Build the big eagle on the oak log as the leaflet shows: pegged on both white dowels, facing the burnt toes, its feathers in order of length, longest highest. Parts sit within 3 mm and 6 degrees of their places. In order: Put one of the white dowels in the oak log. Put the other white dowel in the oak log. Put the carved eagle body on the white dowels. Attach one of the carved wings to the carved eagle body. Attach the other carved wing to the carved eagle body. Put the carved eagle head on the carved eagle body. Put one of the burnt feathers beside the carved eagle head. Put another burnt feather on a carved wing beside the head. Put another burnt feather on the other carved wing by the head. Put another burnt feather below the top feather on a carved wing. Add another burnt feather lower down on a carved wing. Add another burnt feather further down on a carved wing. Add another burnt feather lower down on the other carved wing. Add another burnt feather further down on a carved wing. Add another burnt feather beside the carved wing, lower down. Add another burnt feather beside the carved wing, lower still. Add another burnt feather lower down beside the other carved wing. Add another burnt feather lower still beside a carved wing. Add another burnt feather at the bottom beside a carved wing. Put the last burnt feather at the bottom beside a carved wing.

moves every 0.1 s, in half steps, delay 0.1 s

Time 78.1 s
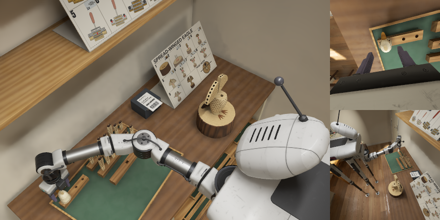C551 R388818398499600500552500585067e477756417

R500550504
R500540500
R501528502
hold
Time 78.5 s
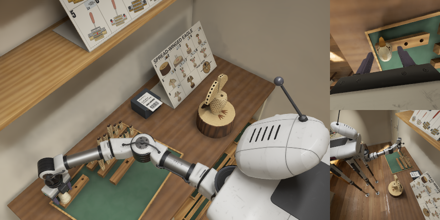C551 R388827399500600500553500585067e477761416

hold
R500500500
hold
R500500500500500500460
R500500500500500500460
R500500500500500500460
hold
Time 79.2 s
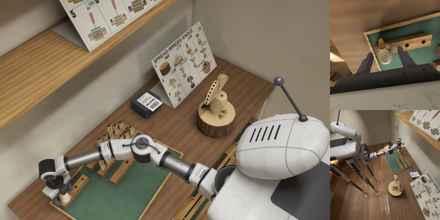C551 R388827399500600500553500585067e477761416

hold
R500500500500500500460
R500500500500500500460
hold
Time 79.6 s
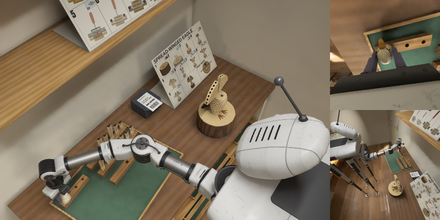C551 R388827399500600500553500585039e477761416

R500498500
R500488500
R500474500
R503456501500502500500
R510446502500506500500
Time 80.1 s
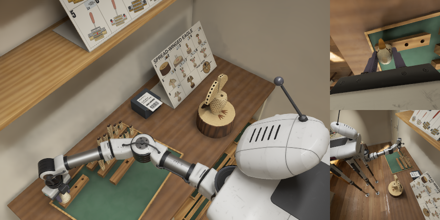C551 R388824399500600500553500585039e477758417

R536446510500524500500
R566452517502544499500
R598454529500564500500
R619454532500580500500
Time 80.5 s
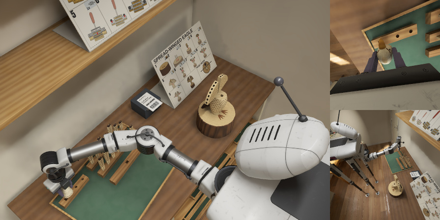C551 R397813401499600501571500571039e487751429

R634452536500590500500
R639452536499594498500e621440573
R642452537499596498500
R642454537499596498500
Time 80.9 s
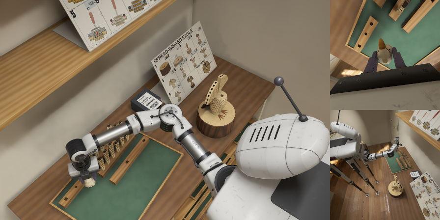C551 R425803409499600501599501515039e512739444

R643454536499596498500e637462541
R642454537499596498500e641480535
R639456536499594498500e640488524
R632456535500590500500e636498515
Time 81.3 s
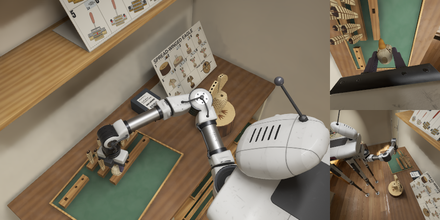C551 R454793416499600501586501449039e541733451

R617462531500578500500e623494503
R596470525499566498500
R570478517499550498500
R551484514499536498500
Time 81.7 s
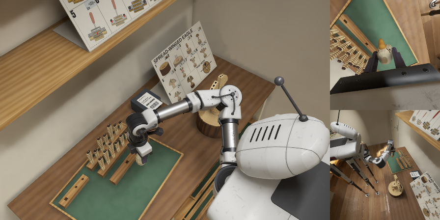C551 R477785422499600501545501411039e564731451

R534488510500524500500
R523492507500516500500
hold
hold
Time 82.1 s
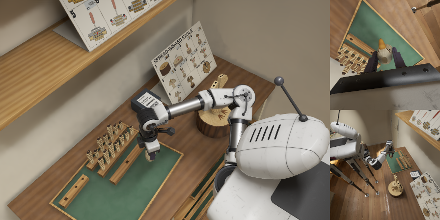C551 R483783424499600501534501406039e570729449

R500500500
hold
hold
B499497500
B498491500
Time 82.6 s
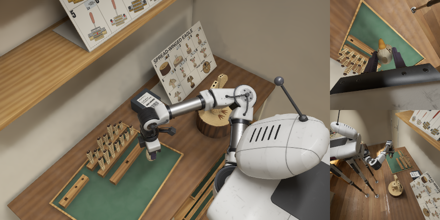C551 R483784424499600501534501406039e570729449

B496483500
B494477500
B492471500
B491466500
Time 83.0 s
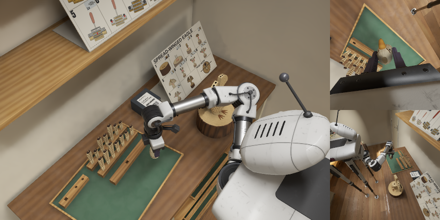C551 R489784428499600501534501406039e577729454

B490462500
B489460501
B488458501
B488458500
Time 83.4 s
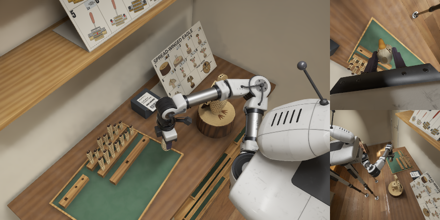C551 R502784438499600500534501406039e591729464

B489458500
B490460500
B490463500
B491467500
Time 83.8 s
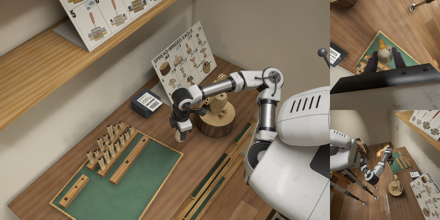C551 R516784448499600500534501406039e605729475

B492472500
B494477500
B496483500
B498490500
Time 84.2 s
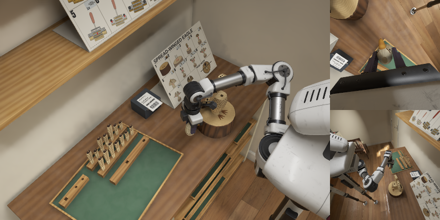C551 R526783455499600500534501406039e614729481

hold
hold
hold
hold
